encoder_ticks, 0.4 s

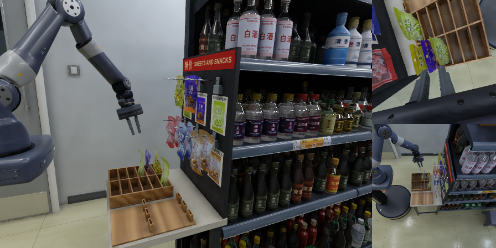R joints -30 43 93 -31 44 -36, 493 157 955, 23 -28 -93, -97 0 -24, 19. Torso joints 583. Camera 370 -758 1203, 37 90 -22, 93 -37 3
1709,2535,3106,1700,2554,1636,19,583

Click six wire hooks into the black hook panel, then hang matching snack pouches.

1715,2619,3091,1658,2491,1687,19,583
